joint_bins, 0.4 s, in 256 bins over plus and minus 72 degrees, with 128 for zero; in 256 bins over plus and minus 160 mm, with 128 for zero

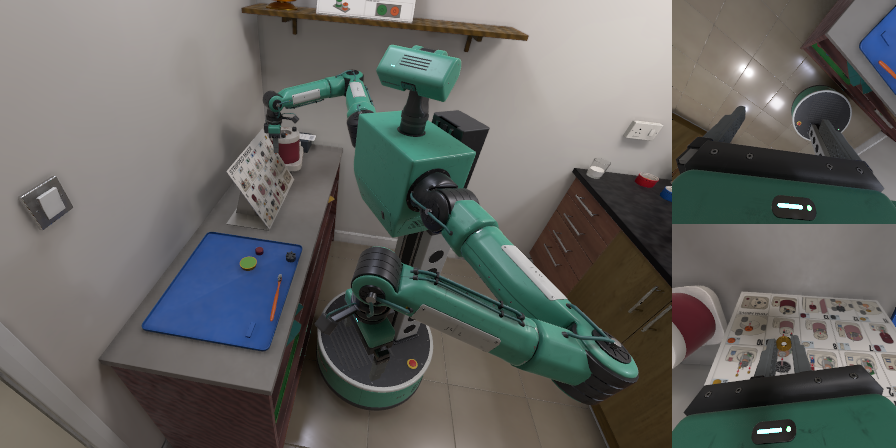R joints 71 111 -76 120 -86 83 26, 322 -589 236, 0 0 -100, 28 96 0, 21. L joints 9 87 7 126 97 -105 37, 390 448 314, 0 0 -100, 0 -100 0, 110. Torso joints 661. Base. Camera 597 732 900, -32 -71 -63, -93 36 7

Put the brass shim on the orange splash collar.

127 137 126 106 133 127 120 0 128 129 128 128 128 128 128 255 127 128 128 128
